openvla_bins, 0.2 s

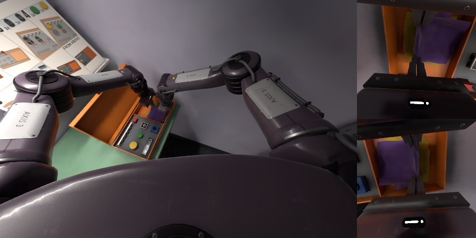R -88 -67 779, -13 26 96, 34 -89 29, 2. L -175 -95 795, 12 35 93, -34 89 -29, 2. Base. Head -6 62. Camera 714, 0 -47 -88

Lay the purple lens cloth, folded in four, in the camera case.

132 122 140 133 129 127 3 132 122 140 134 130 127 7 128 128 128 128 128
